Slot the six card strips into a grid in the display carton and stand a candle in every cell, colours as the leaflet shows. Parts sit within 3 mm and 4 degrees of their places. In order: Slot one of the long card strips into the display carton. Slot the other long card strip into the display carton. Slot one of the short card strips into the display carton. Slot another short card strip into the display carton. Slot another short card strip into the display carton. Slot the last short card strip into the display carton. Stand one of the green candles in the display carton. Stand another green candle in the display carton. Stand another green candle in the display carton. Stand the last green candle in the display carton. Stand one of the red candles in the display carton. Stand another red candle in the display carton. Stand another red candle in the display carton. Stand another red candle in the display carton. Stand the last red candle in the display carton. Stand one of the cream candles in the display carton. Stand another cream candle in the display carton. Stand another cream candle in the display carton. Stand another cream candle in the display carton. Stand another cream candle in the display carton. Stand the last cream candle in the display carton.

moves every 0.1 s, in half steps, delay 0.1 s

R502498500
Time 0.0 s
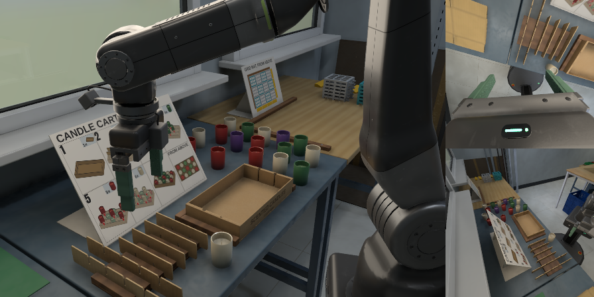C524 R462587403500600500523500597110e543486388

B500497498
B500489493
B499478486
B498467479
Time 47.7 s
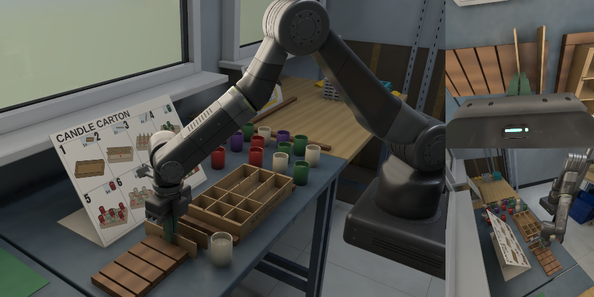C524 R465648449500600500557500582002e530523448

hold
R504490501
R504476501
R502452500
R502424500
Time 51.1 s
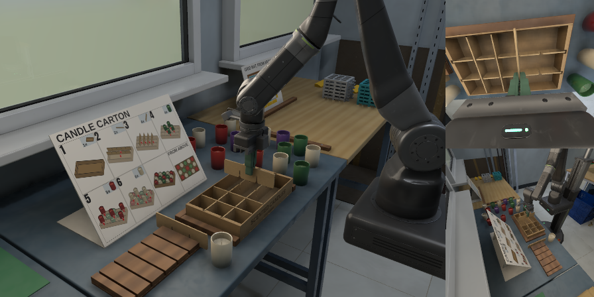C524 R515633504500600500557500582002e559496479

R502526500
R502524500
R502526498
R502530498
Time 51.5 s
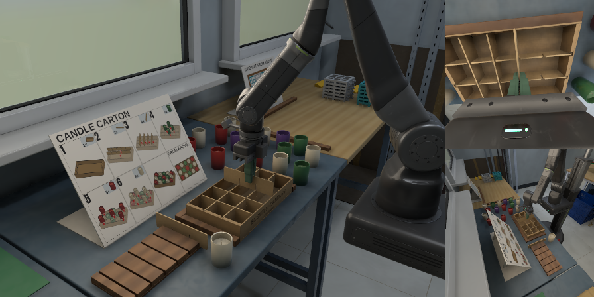C524 R515639504500600500557500582002e554499480

R502536500
R502536500
R502528500
R502518498
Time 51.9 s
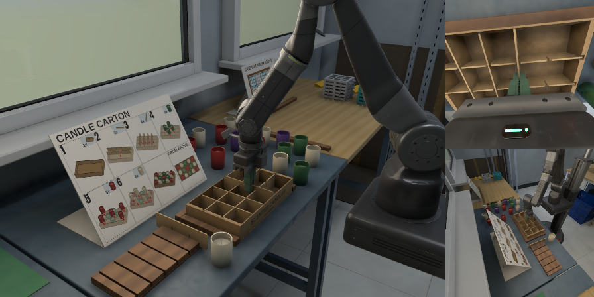C524 R515647504500600500557500582002e548504481

hold
R502500500
hold
hold
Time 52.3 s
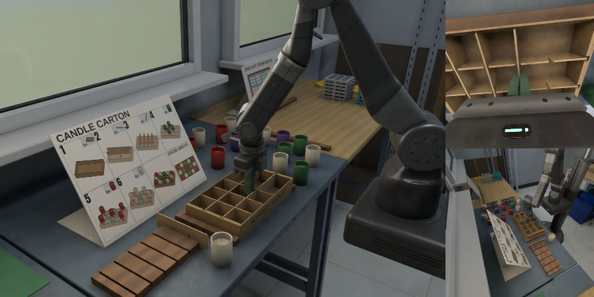C524 R515648504500600500557500582002e546505482

R502500500500500500522
hold
hold
hold
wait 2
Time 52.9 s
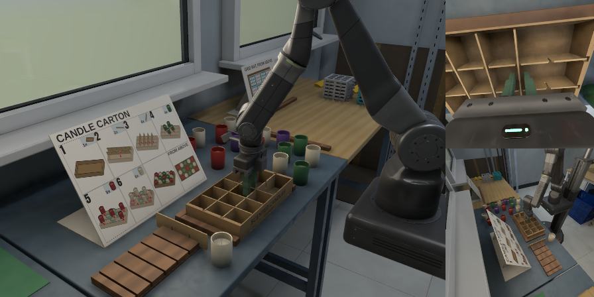C524 R515649504500600500557500582024e546505482

R502496498
R502482498
R500464498
R488442487
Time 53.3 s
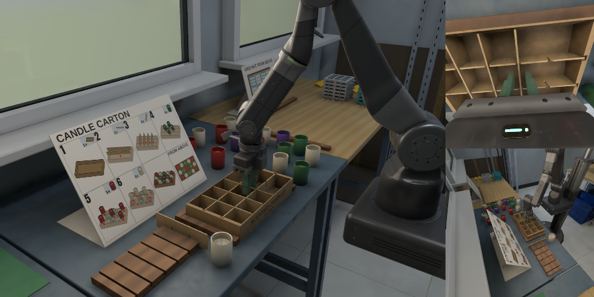C524 R515646504500600500557500582024e547504481

R473432470
R453452448
R436482430
R426498420
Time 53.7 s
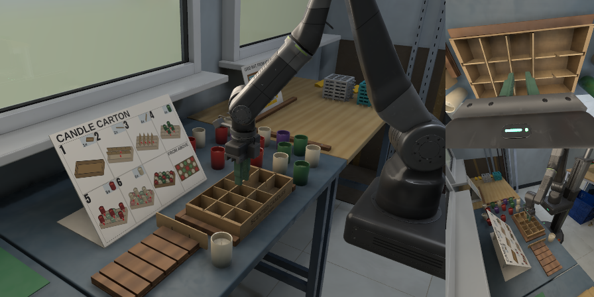C524 R507635496500600500557500582024e554499476

R426498420
R428496423
R428496423
R428498421498500502500
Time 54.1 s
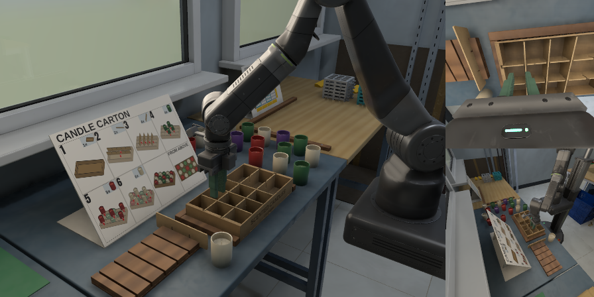C524 R491635478501600501557499582024e548503466

R430498423
R436496432
R448496443
R465498460
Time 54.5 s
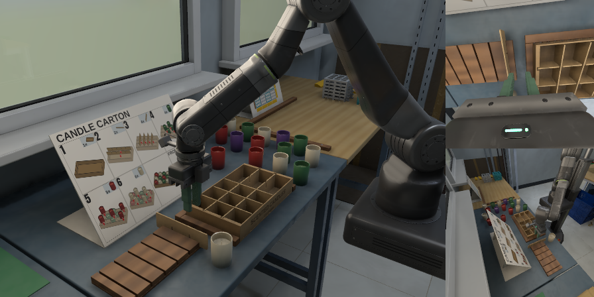C524 R475634462500600500557500582024e541509458

R480498476
R492498490
hold
hold
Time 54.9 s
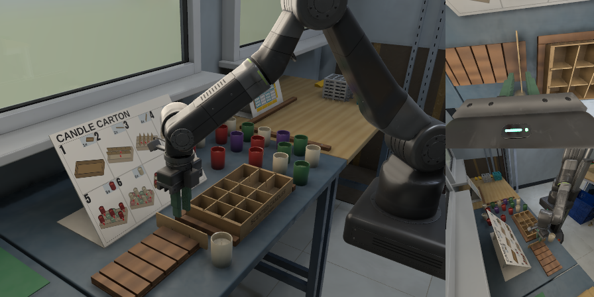C524 R471634458500600500557500582024e538512454

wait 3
R504514501
R504532501
R502546500
R502550502
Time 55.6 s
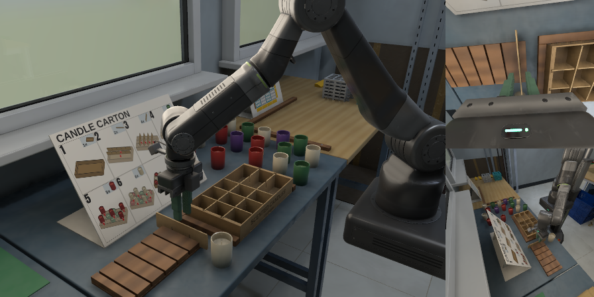C524 R471638458500600500557500582024e537514454

R502542502
R502528500
R504514499
hold
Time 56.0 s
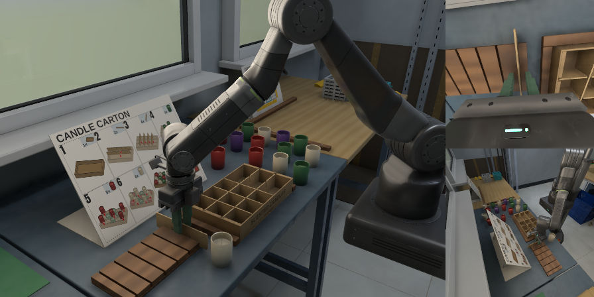C524 R471648458500600500557500582024e532519453

hold
R500496500500500500476
hold
hold
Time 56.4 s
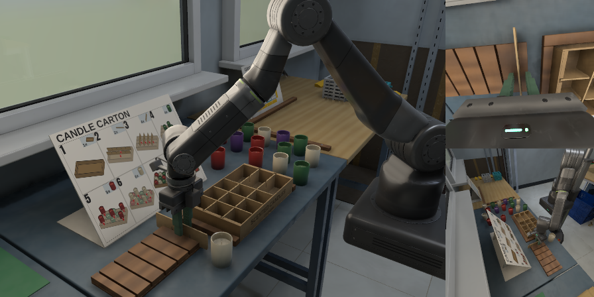C524 R471648458500600500557500582024e532519453

hold
hold
hold
R504496501
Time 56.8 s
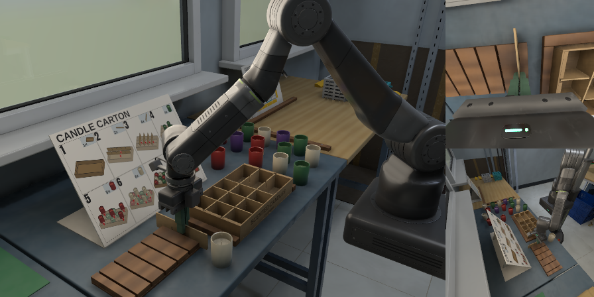C524 R471648458500600500557500582002e532519453

R504482501
R502464500
R502436502
R507414505
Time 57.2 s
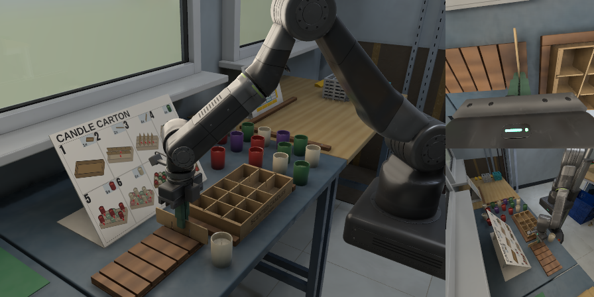C524 R471643458500600500557500582002e534517454

R526418525
R547442550
R562470569
R570492577
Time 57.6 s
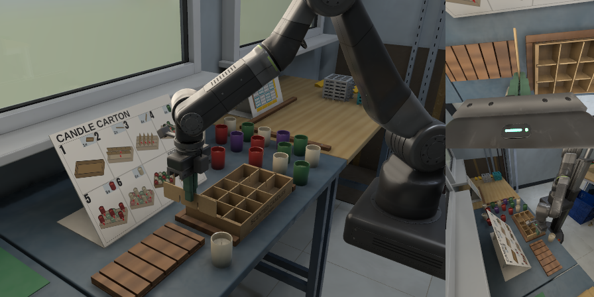C524 R478627465500600499557501582002e544506458

R572502579
R572502577
R574500578
R574500580
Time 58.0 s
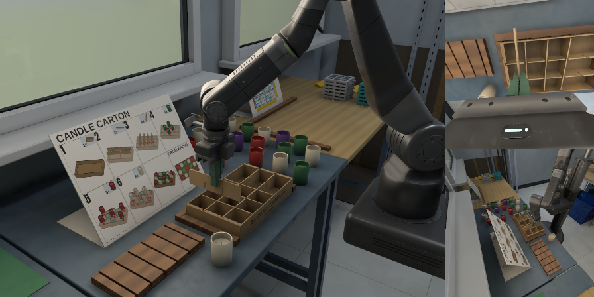C524 R493628482500600499557501582002e552500467

R574502580
R572502579
R572500579
R570502577
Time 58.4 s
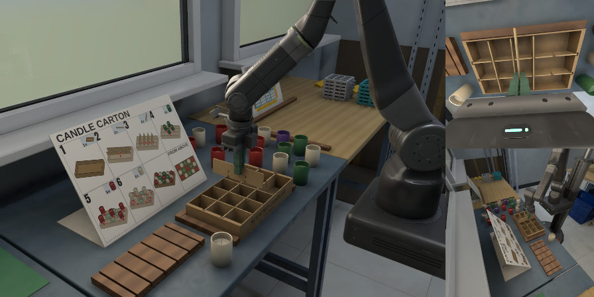C524 R509628500500600499557501582002e559496476

R564502568
R552500557
R537500540
R524500523
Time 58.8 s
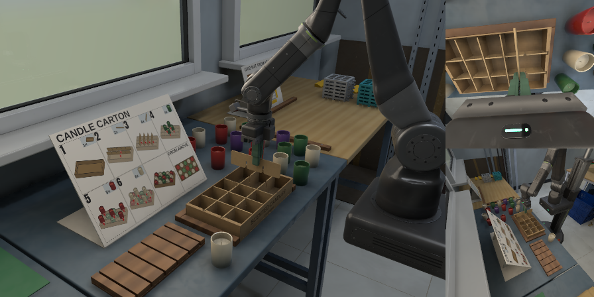C524 R522629515500600499557501582002e565494484

hold
R504498503
hold
hold
hold
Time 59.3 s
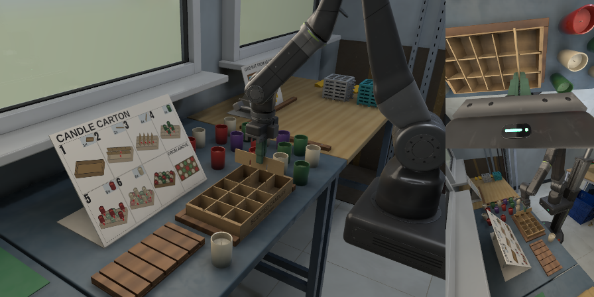C524 R524629516500600500557500582002e565494485

hold
R500500498
hold
R500500498
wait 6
R502514500
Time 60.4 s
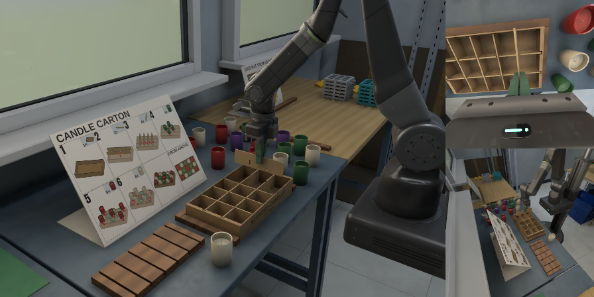C524 R523629516500600500557500582002e565494485

R502528500
R502532500
R502528500
R502524498
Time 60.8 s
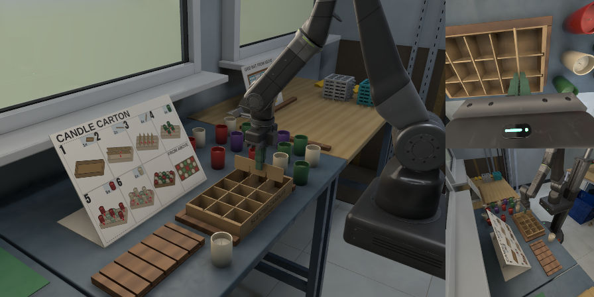C524 R523635516500600500557500582002e561496486

R502524498
R502526500
R502532500
R502536498
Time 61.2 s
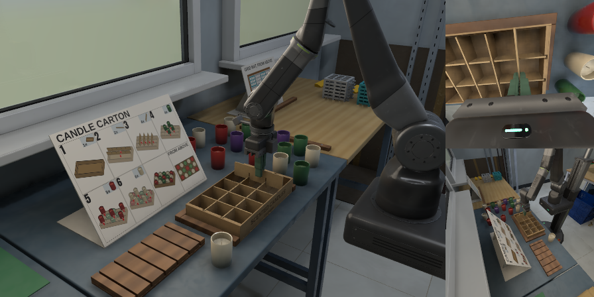C524 R523641516500600500557500582002e556499488

R502536498
R502528500
R502518500
R500508500502500502500
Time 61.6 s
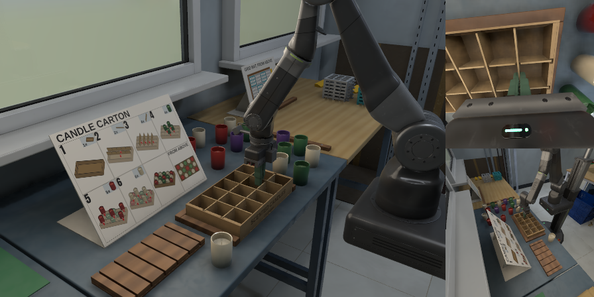C524 R524648516500600500557500582002e550504490

hold
hold
R502500498500500500522
hold
hold
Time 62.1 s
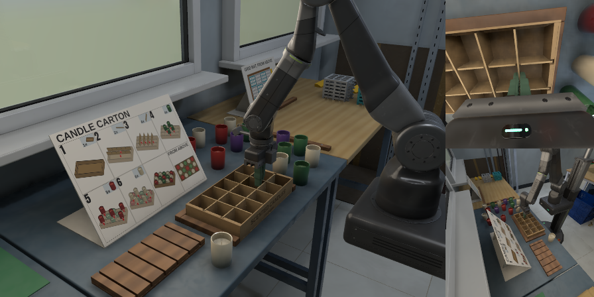C524 R523648516500600500557500582002e549504490

hold
R502500500
hold
R500496500
R500484500
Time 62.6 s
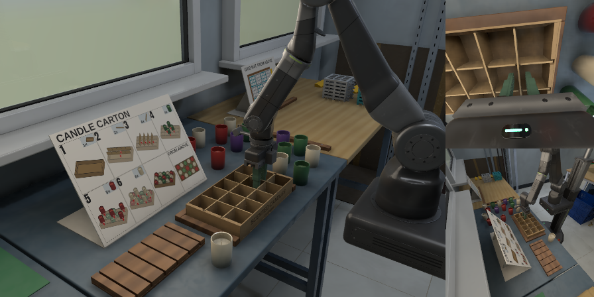C524 R524649516500600500557500582024e549505490

R504468503
R511448516500504502500
R521438537500510500540
R532450563500518500500
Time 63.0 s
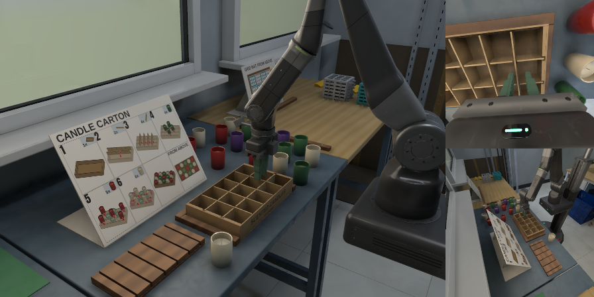C524 R525640519500600500559500581024e555500490

R541472581500524500500
R545486590500524500500
R545492592502524500500
R545494592502526498500
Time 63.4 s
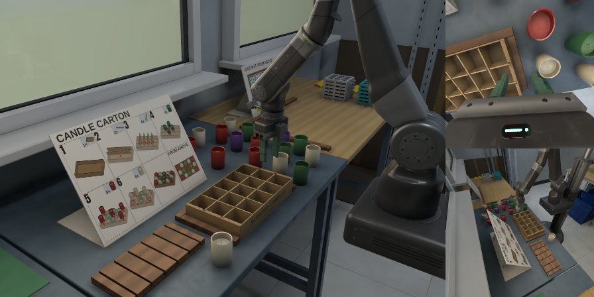C524 R534634537499600499572501570060e564497497

R545494592500526498500
R545496590500526500500
R544496588502524500500
R540494577502522498500
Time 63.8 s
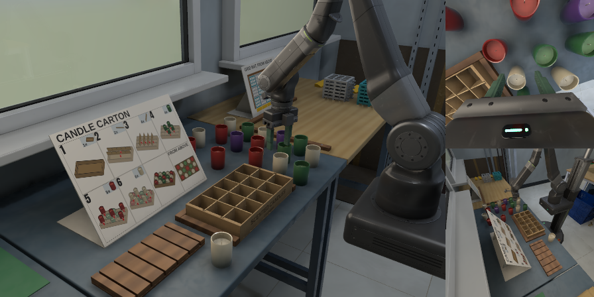C524 R543634557499600499584501554064e569499509

R532496563502518498500
R522498543500512500500
R513498525500508500500
hold
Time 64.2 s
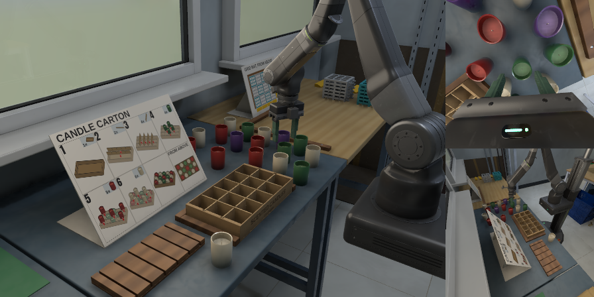C524 R549633570500600499590501544064e572501517

R502498500
hold
hold
R502508498
R505520497
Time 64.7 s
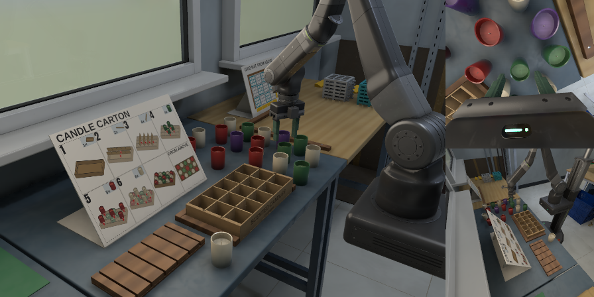C524 R550633570500600500590500543064e572502517

R505532497
R502536498
R502530498
R500520498
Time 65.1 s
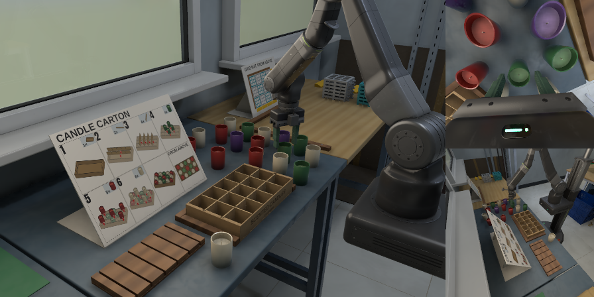C524 R550640570500600500590500543064e570505521

hold
hold
R502498498502500500477
hold
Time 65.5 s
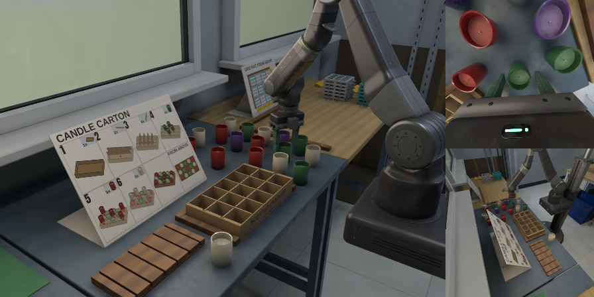C524 R550642570500600500590500543064e568506522

hold
hold
hold
hold
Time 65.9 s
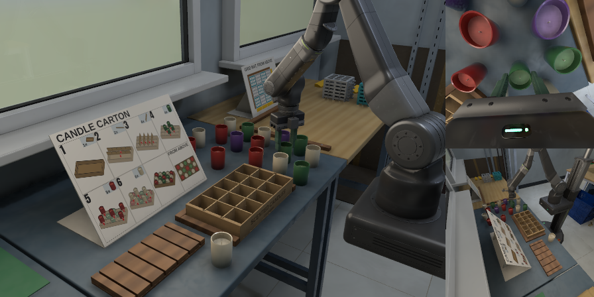C524 R550642570500600501590500543049e569506522

R500496498
R500482498500500500492
R500462498
R498432498
R496410491
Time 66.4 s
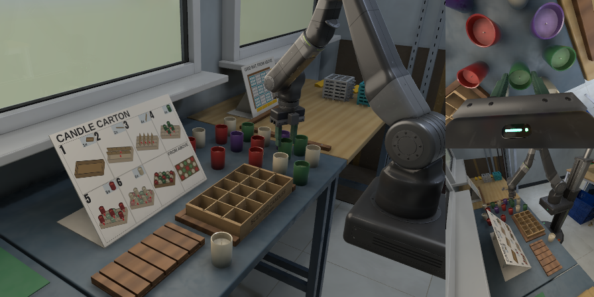C524 R550637570500600500590500543048e570504520

R476414467500504500500
R454436442500508500500
R439462425500508500500
R433482415500510500500
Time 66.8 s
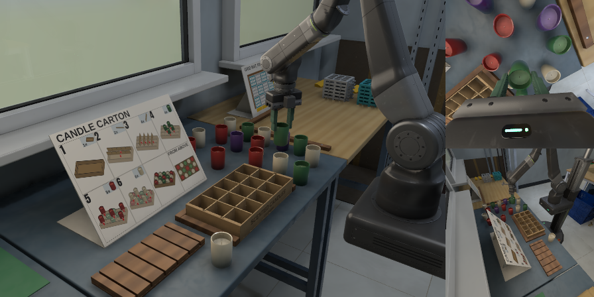C524 R543620562500600501592500540048e576495507

R432494413498510500500
R431500415498510502500
R433502415500510502500
R433502413500510502500
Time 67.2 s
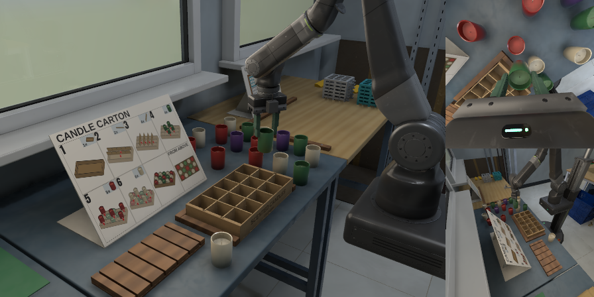C524 R528619543500600501595500532048e571494497

R432502413500510502500
R431504415500510502500
R431504415498510500500
R433502415498510500500
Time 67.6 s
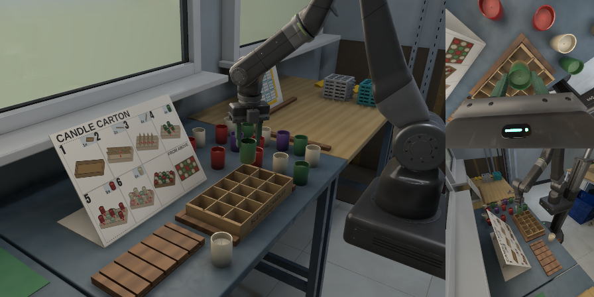C524 R513620525500600501597500525048e565494488

R439502425500508502500
R451502437500506502500
R465500459500506502500
R481500474
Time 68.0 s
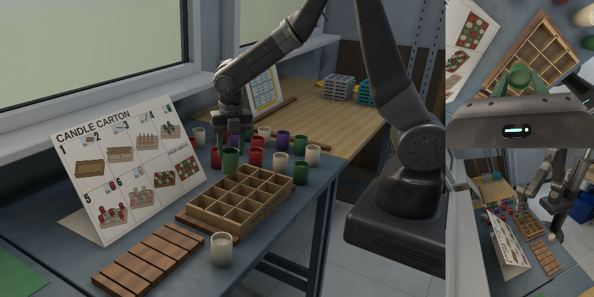C524 R500621509500600501598500519048e559496481

R492498488
hold
hold
hold
hold
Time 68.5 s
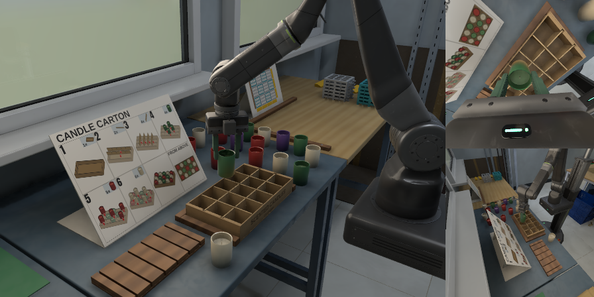C524 R498621507500600501598500518048e558497479

R502512500
R502528500500500498500
R502536502
R502538502
R504538501
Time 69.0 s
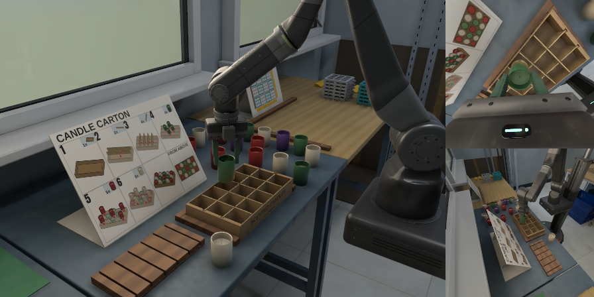C524 R498628508501600501598499518048e552500480

R504538499
R502540498
R502544500
R502534500
